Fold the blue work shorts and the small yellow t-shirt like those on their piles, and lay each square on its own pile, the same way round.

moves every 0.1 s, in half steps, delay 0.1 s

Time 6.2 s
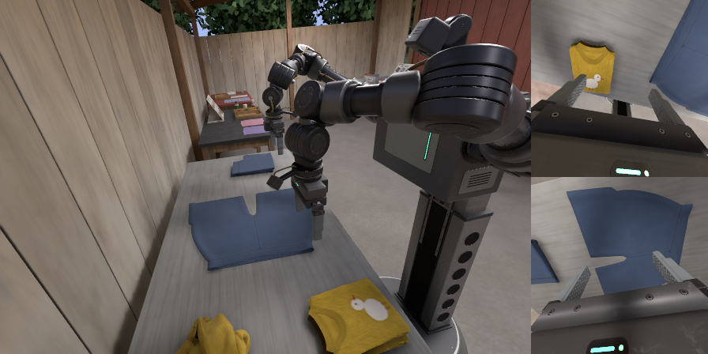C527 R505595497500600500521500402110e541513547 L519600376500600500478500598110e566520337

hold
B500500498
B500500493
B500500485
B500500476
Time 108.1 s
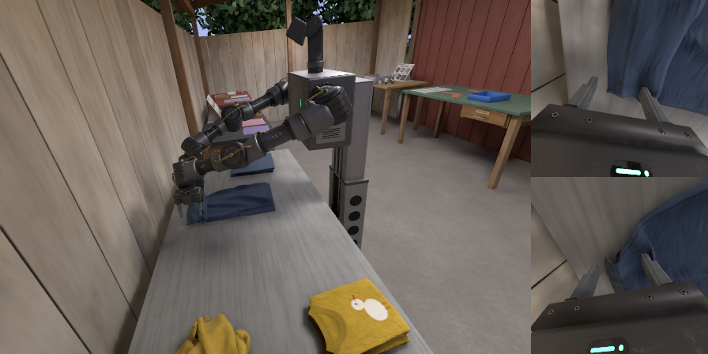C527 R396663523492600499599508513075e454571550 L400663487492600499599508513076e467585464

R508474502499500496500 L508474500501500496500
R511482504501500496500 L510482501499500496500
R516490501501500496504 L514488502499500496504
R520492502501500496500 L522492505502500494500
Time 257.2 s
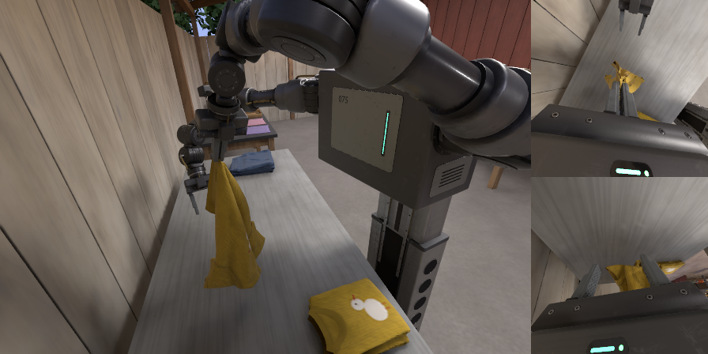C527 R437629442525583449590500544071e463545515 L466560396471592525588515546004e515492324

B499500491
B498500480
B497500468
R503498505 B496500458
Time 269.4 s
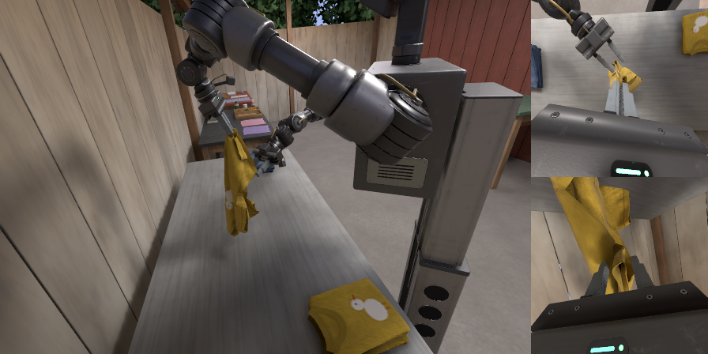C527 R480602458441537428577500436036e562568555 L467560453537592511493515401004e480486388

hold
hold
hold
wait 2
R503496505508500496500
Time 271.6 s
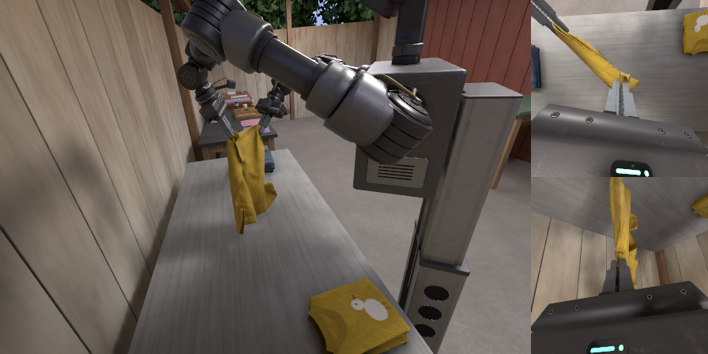C527 R489570485452574452579512440003e566523561 L467562453537592511493515401005e479488388

R499468504514498494500e486448479 L487500475500500500524
R498468499514498494500 L484500470503492497500
R496468499514498494500 L483498467506482495503
R493468496514498494500 L480500462506478494500
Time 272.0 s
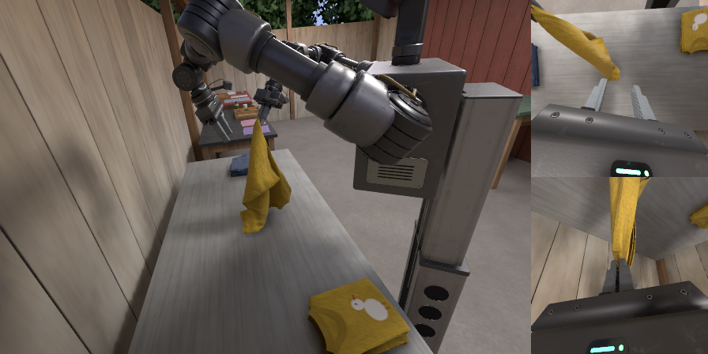C527 R489563486456581460580514442003e563512557 L465562448538592513495516401043e477488383

R491468495516498495500 L479500460508476494503
R491468495516498495500 L480500462508476494500
R490468497514498496500 L482498465506478494503
R490468497514498496500 L485498468506478495500
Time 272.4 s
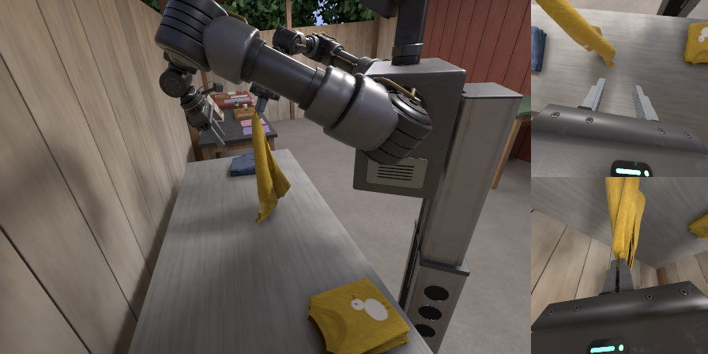C527 R488556486460586469582517445003e559502550 L460563440538589524513521403049e472492368

R488468498514498494500 L488498473506476495503
R489470496514498494500e487444454 L492500479506476494500
R487470494514498494500e494438452 L493500483506478494500
R487470494516500497500e492446451 L498502487507480490500
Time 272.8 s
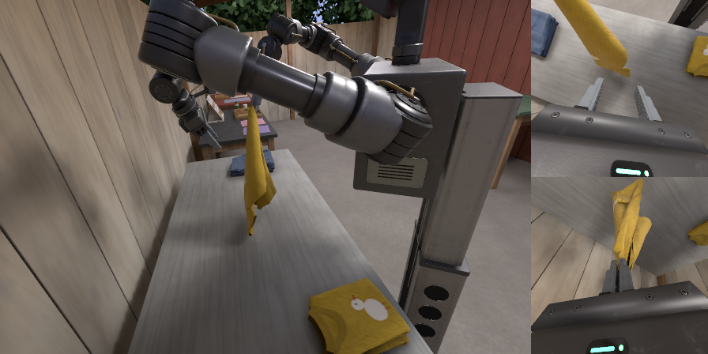C527 R485550485465591477583519448003e555493542 L458562434537586534530524408055e469496355

R487472496516500497500e491452449 L504504493508480488500
R489476496514498494500e493454448 L505512497509480486500
R489476496514498494500e494456446 L507516498511480485500
R489478496514498494500e492460445 L508522496511480485500
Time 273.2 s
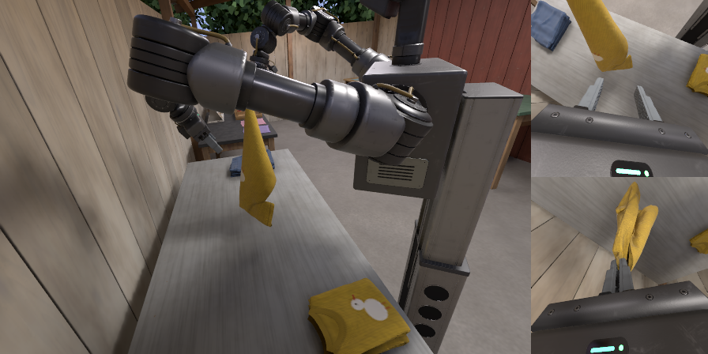C527 R482544484468594487584522451003e553482531 L458563433538581545545526415055e467503345

R489480496514498496500e493464448 L508526494509480486500
R490482497516498497500e493468448 L509530497509480486500
R494482500516498495500e494468446 L511534499509480484500
R496486501514498494500e496472446 L511536499509480486500
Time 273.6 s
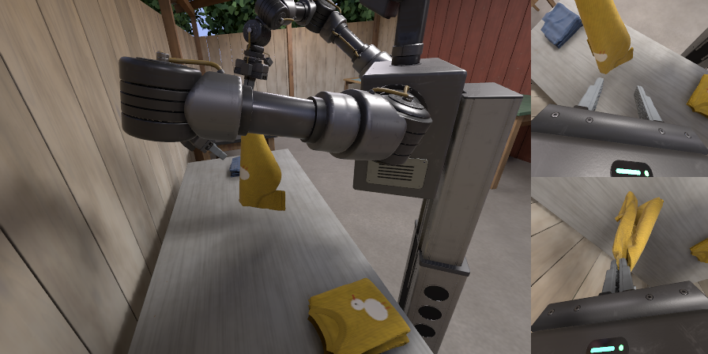C527 R480540483472596497586524455003e552474520 L459569432538573556561526425055e465514336

R496490501514498496500e497476449 L509540499509480486500
R496494501514498496500e497480451 L509542499511480487500
R497494501514498496500 L509542499511480485500
R500496500509500497500 L511542499509480484500
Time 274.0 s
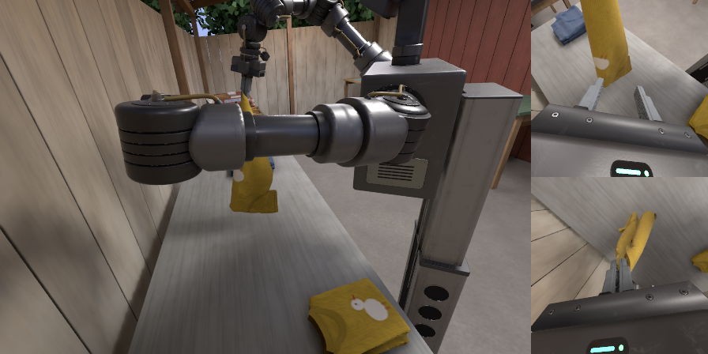C527 R479538483476597507587525458003e551469509 L461577432537565566573523436055e466526327

R502498501 L510544501509480486500e508544469
L510542503509480486500
L510540501509480486500
L508538500511480487500
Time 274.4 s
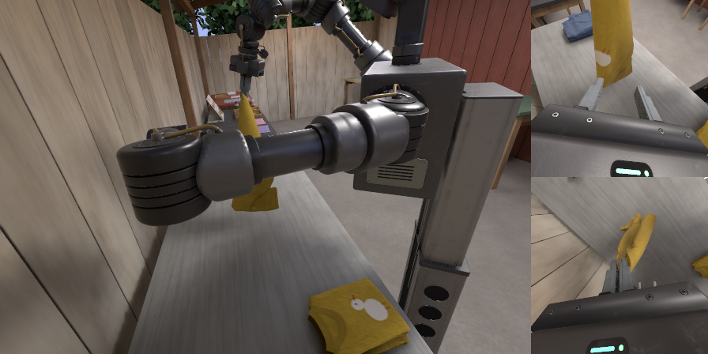C527 R479537483477597511588525459003e550468505 L463587432533557575584518449055e467536321

L506534500511480487500
L506530500509480486500
L504528499509480486500
L504524501509480484500
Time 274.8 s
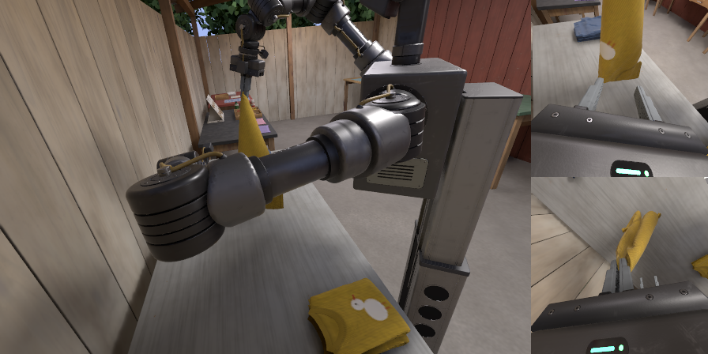C527 R479537483477597511588525459003e550468505 L465594432527548583592512463055e470545316

L503518503509480484500
L501512503511480487500
L499506502510482488500
L498502499505488491500
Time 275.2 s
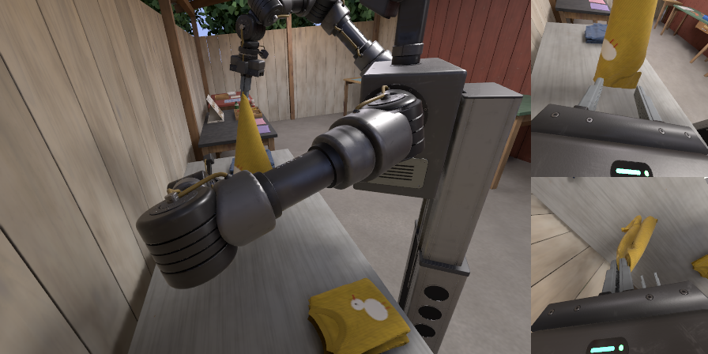C527 R479537484477597511588525459003e550468505 L465598432519540590598503478055e473552312

hold
hold
hold
L502500501
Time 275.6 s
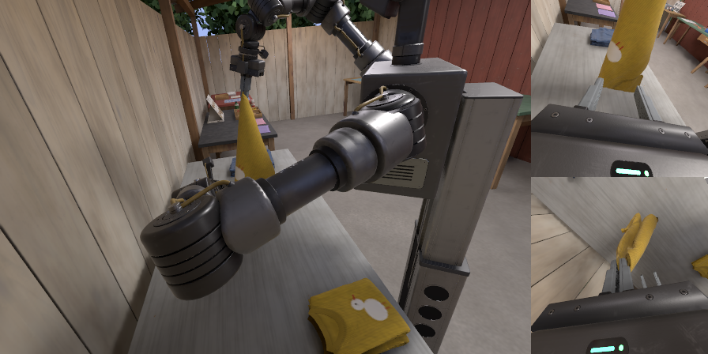C527 R479537484477597511588525459003e550468505 L465599432515537592599500483055e474554311

hold
L502500501
L502500501
hold
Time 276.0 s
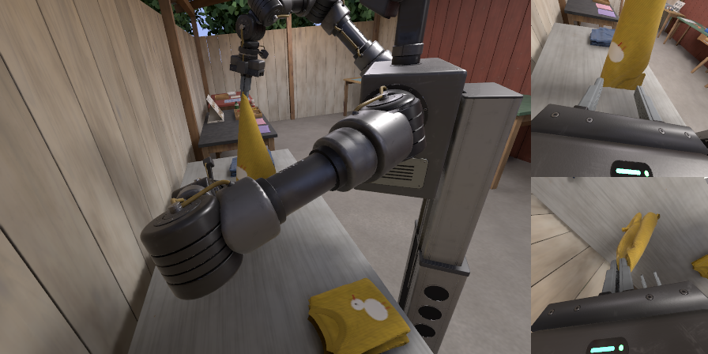C527 R479537484477597511588525459003e550468505 L465599432516537592599500483055e474554311

L502500501
hold
hold
hold
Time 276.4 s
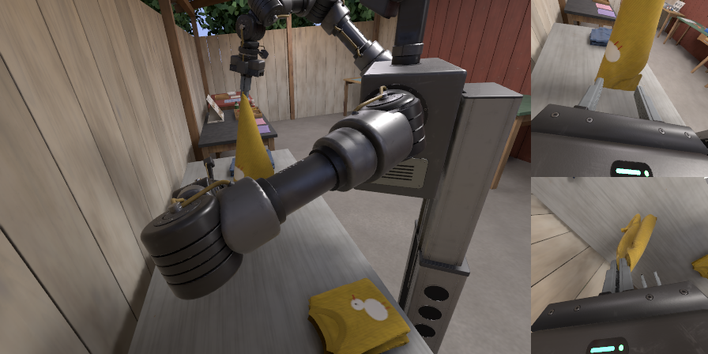C527 R479537484477597511588525459003e550468505 L465599432516537591599500483055e474554311

hold
hold
hold
hold
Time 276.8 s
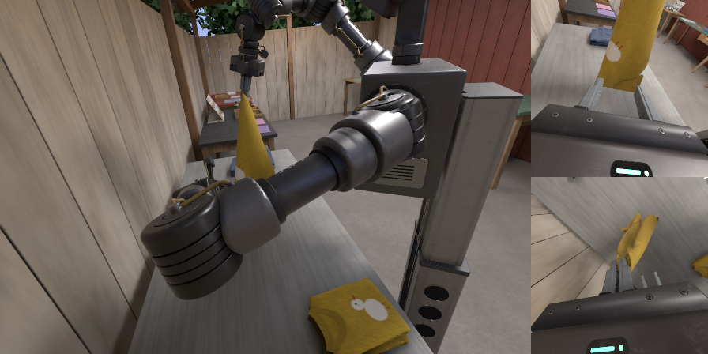C527 R479537484477597511588525459003e550468505 L465599432516537592599500483055e474554311

hold
hold
hold
hold
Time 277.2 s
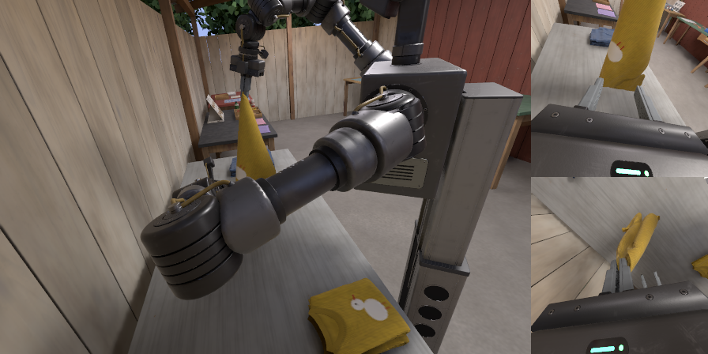C527 R479537484477597511588525459003e550468505 L465599432516537592599500483055e474554311

hold
hold
hold
hold
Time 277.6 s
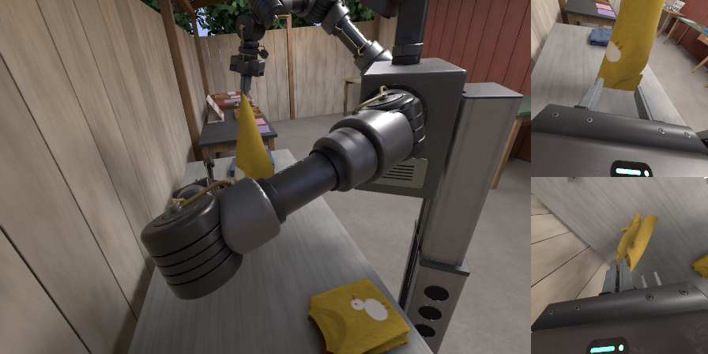C527 R479537484477597511588525459003e550468505 L465599432516537591599500483055e474554311

hold
R500500500500496500500
R500500500500494500500 L502500501502500501500
R502500501500492500500 L501502503
R502500501500488500500 L501502504
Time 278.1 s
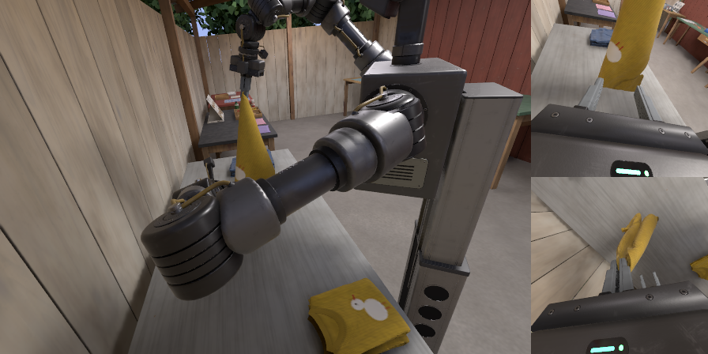C527 R479537484477597510589525462003e551468506 L465599432515537592599500483055e474554311

R500500500500484500500 L501502504
R499500502500480500500 L501504504
R502500501500476500500e512496510 L500504506503502499500
R502498501500474500500 L501506509
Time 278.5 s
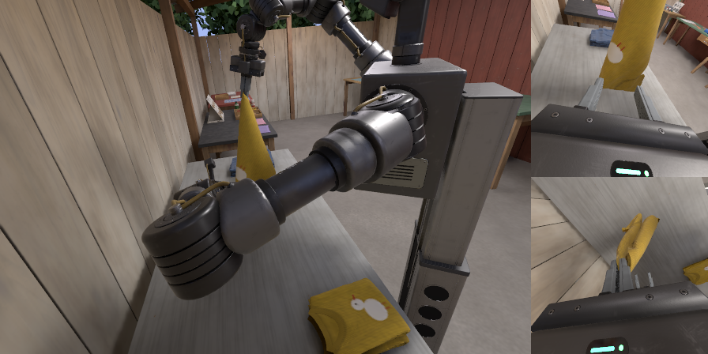C527 R479537484476597507593525473003e551468507 L465600433516536592599500483055e474555311

R500498500500470500500 L501506509
R500498500500468500500 L501506509
R500500500499466502500 L501506509
R502500501499464502500 L503508509
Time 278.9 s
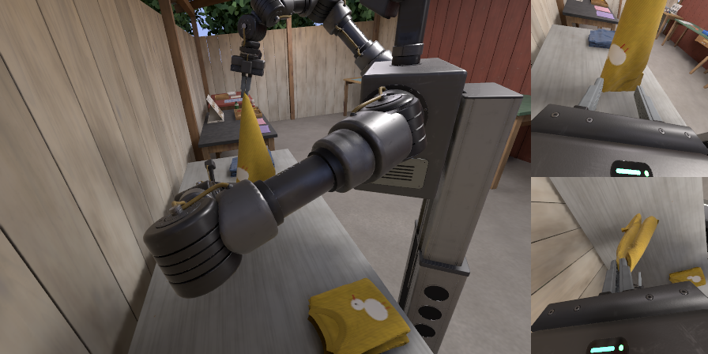C527 R479537484475597502597525495003e553467510 L465601435517535592598500482055e473556313

R502500501500464500500 L503508509502500501500
R502498501500462500500 L501508509502500501497e494500511
R500498500498462499500 L501508509e494500511
R500500500500462500500 L501508511
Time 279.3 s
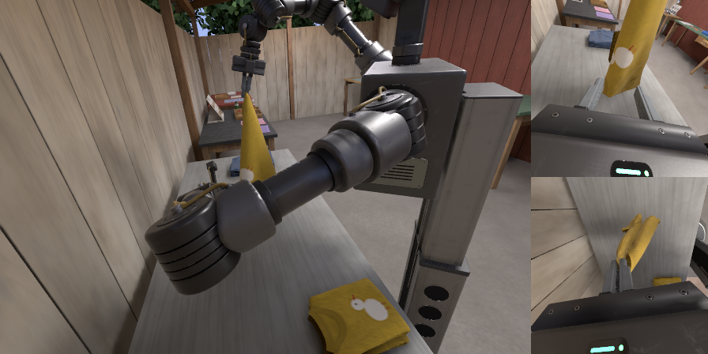C527 R479537484475597495594525521003e555468513 L466603437517535592598500482055e472557315

R500500500500460500500 L503510511500502500500
R500500500500460500500 L501508511502502501500
R500500500500462500500 L501508509
R500498500500462500500e503496497 L501508509503500499497
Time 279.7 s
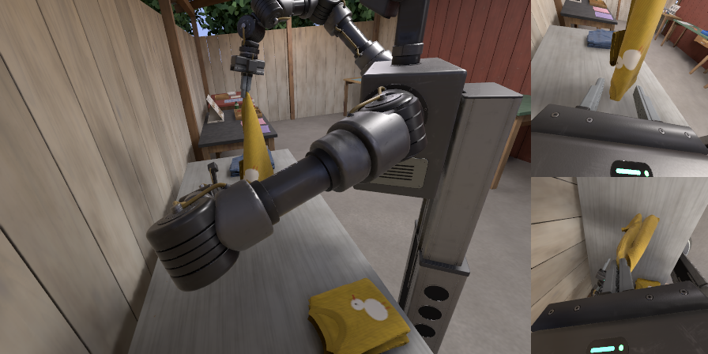C527 R479537484478597488585525547003e555468515 L466605439517534592598501481052e472558317

R502498501500462500500 L501508509
R502498501500464500500 L503508509
R500500500500466500500 L501506509
R500500500500468500500 L501506509
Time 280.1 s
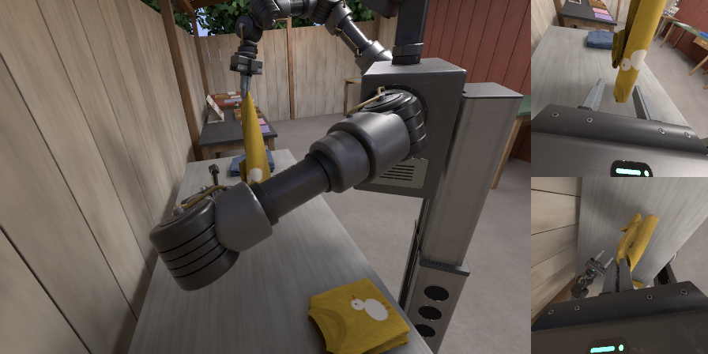C527 R479537484482597483569525568003e556468515 L466606441518533593598500481049e471560319

R500500500500470500500 L501506509
R500500500500472500500 L502506507502502501497
R501498498500476500500 L500504506
R503500499500480500500 L501504504
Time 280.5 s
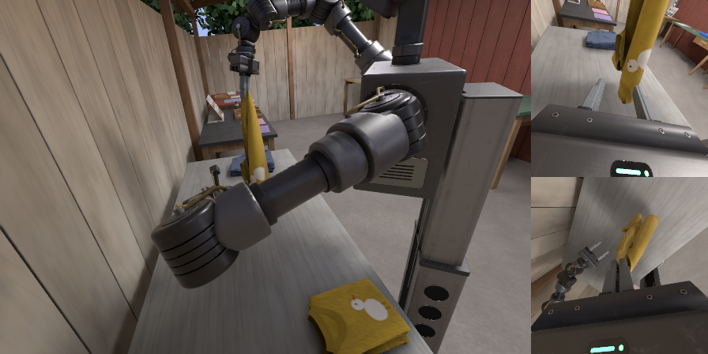C527 R479537484487597479552525581003e555468514 L467608443518532593598501480046e471561321

R502500501500482500500 L503504505
R500498500500486500500
R500498500500490500500 L501502503503500499500
R500500500500494500500
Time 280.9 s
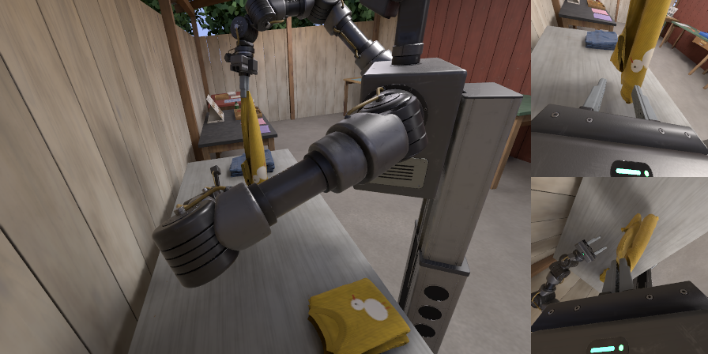C527 R479537484489597478542525587003e554468512 L467608444518532593598501480046e470562322

R500500500500496500500 L499500502500500500497
L499498502
hold
hold
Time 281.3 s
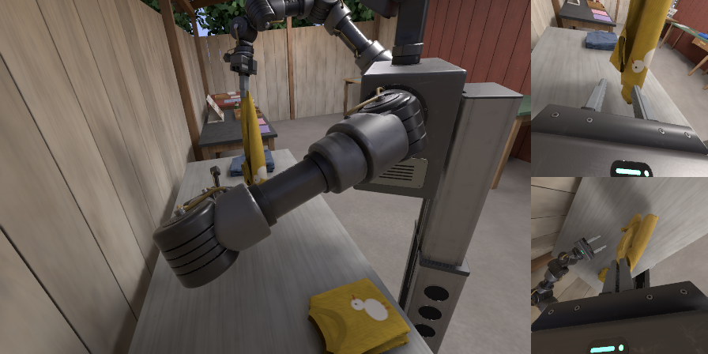C527 R479537484490597477540525588003e554468512 L467608444519532593598500480043e470563322

hold
hold
hold
hold
L500500500
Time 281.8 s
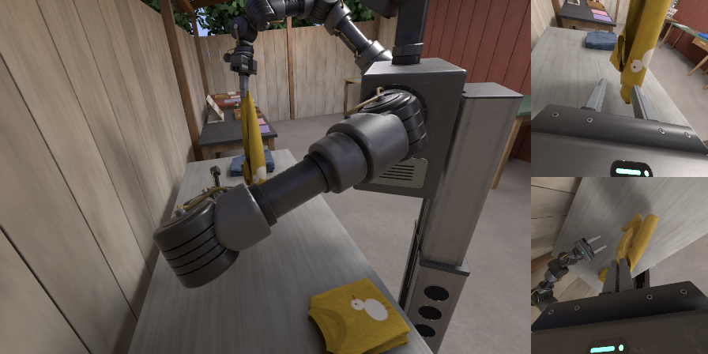C527 R479537484490597477540525588003e554468512 L467608444519532593598500480043e470563322

hold
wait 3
L500498506
L500498513
L503500524
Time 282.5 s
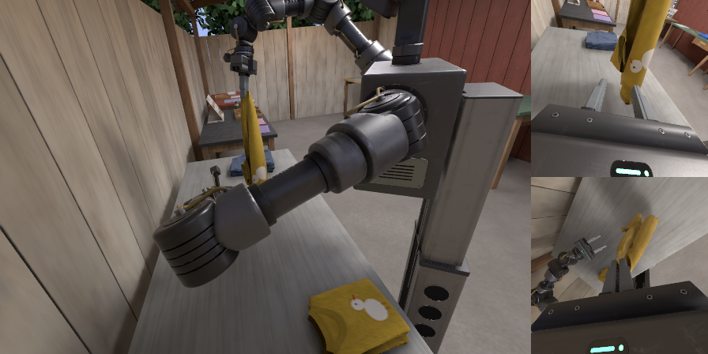C527 R479537484490597478540525588003e554468512 L467608445519532593598500480043e470563322

R502500501 L504500535500500500497
L504500541
L505500545500500500497
L504502547
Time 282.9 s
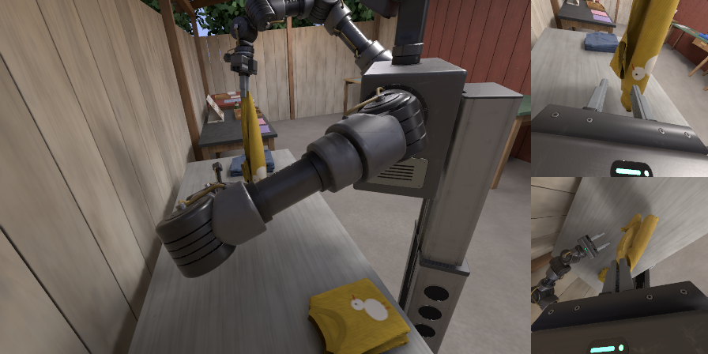C527 R479537484490597478540525588003e554468512 L467608452519531593598500480039e469564328

L504500547e488504544
L505500544e489502541
L505500537e493506536
L506502533e495506530
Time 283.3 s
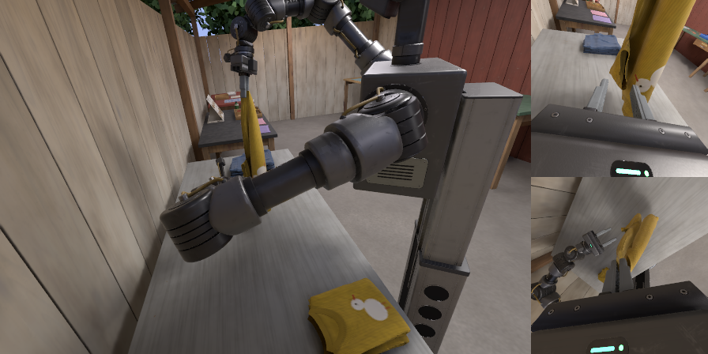C527 R479537484490597477540525588003e554468512 L468609462519531593598500480039e466566337

L506504529
L506506527
L506508529
L507510530
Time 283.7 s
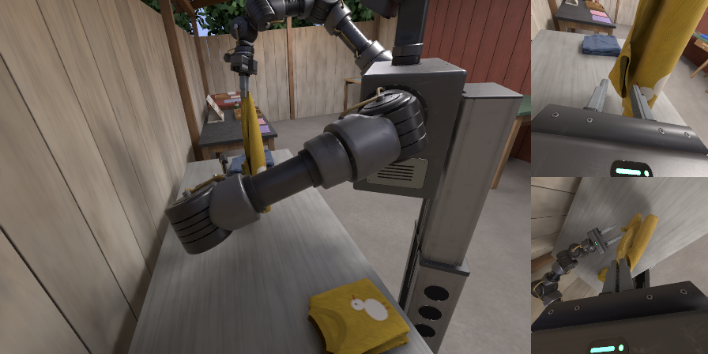C527 R479537484490597477540525588003e554468512 L469610469519531593598500480039e465567343

L506512527
L507512525
L505512523
L505512518
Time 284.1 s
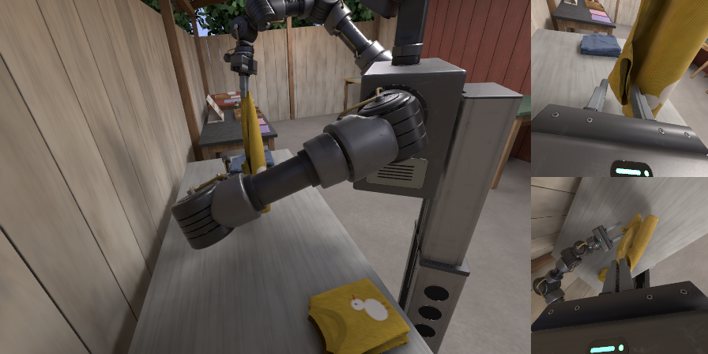C527 R479537484490597477540525588003e554468512 L471612474519531593598500480039e465570349

L503510516
L503508511
L502504507
L503502503
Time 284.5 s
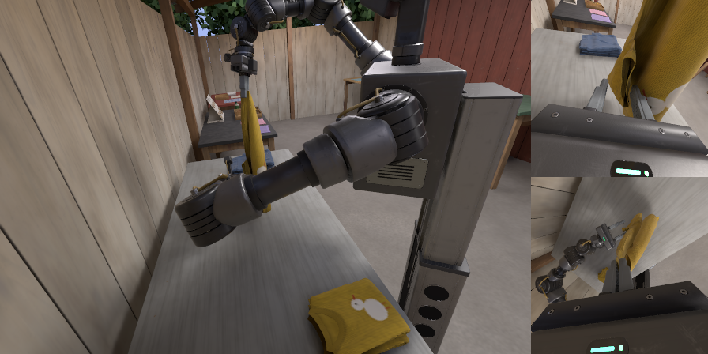C527 R479537484490597477540525588003e554468512 L471614477519531593598500480039e466572353

hold
hold
hold
hold
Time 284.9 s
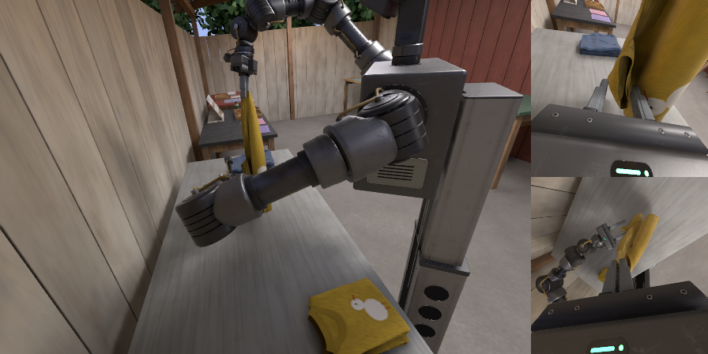C527 R479537484490597477540525588003e554468512 L471614478519531593598500480039e466572353

hold
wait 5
L500502500
L499504497
L501506498
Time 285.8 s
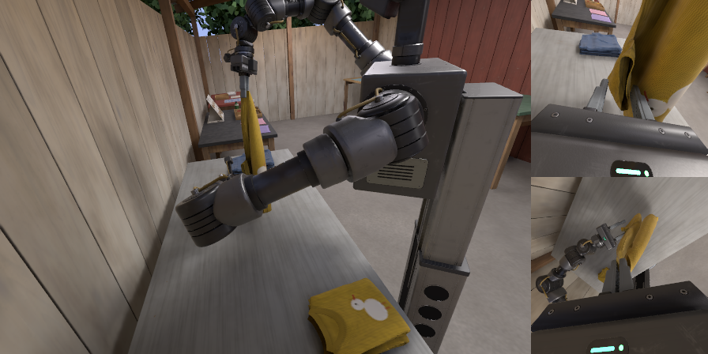C527 R479537484490597477540525588003e554468512 L471615478519531593598500480039e466572353

L501506498
hold
hold
hold
L500500500500500500461
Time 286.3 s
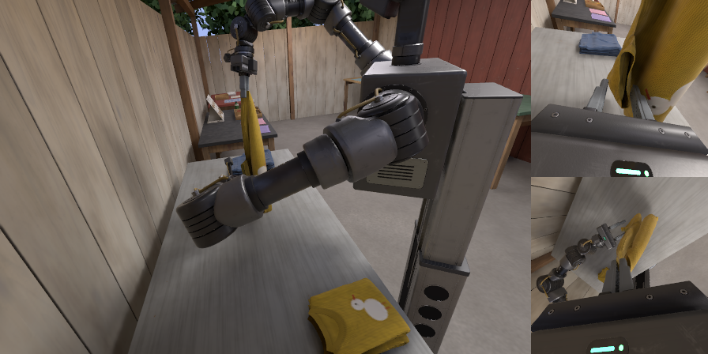C527 R479537484490597477540525588003e554468512 L471616477519531593598500480039e466573353

hold
hold
hold
hold
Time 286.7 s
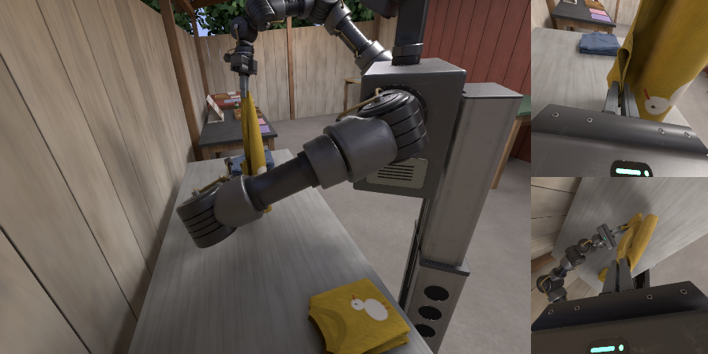C527 R479537484490597477540525588003e554468512 L471616477519531593598500480003e466573353

hold
hold
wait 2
R502498501497500501500 L499498496495502503500
R504498501 L499496491488504505500
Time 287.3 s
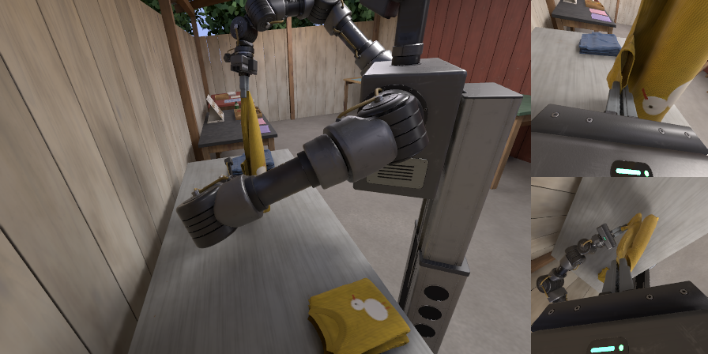C527 R479537484490597477540525588003e554468512 L471616477519532593598500480003e466573353

R508496502495500503500 L497492484485504508500
R510496503495500503500 L496490478485502508500
R513496504495500503500 L494486471485502508500e488456486
R516494503496500501500 L494484465486504506500e489454482
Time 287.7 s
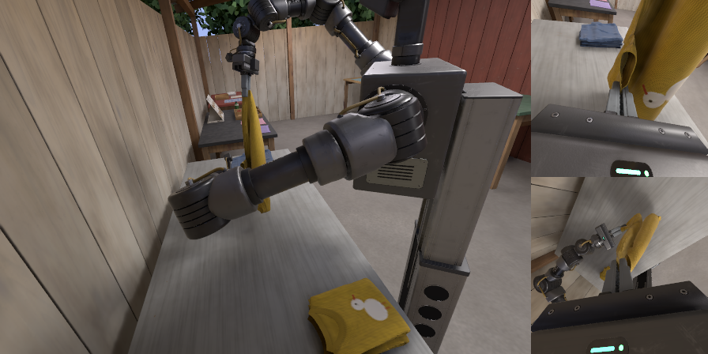C527 R480537484488596474540528587003e556468516 L470614473519542589598503478003e464566352

R518494504495500503500 L494480458486504506500e491452476
R517496505495498503500 L493478456487504507500e493452470
R519496506495498503500 L492474453487504507500
R521496507496500501500 L490472451486504506500
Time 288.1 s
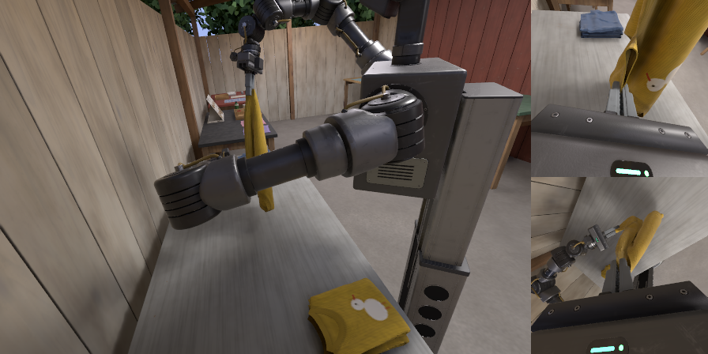C527 R484536485487595471539532586003e559468521 L469610464518551584597506475003e462556347

R521498507496500501500 L491468449485504508500
R522500505495500503500 L493466448485504508500
R520502504495500503500 L495464448486504506500
R520502504495500503500 L494462452486504506500
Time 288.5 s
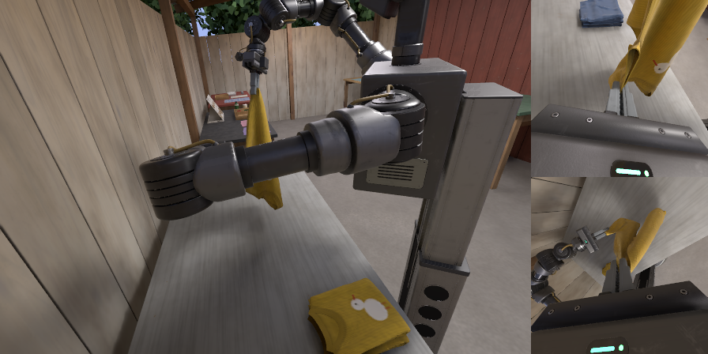C527 R488536486485593468539536585003e564469526 L467603454517561577596508472003e462546340

R520502504496500501500 L495462455486504506500
R518502504496500501500 L495464456485504508500
R514504502495500503500 L498464460485504508500
R515504500495500503500 L497464463486504506500
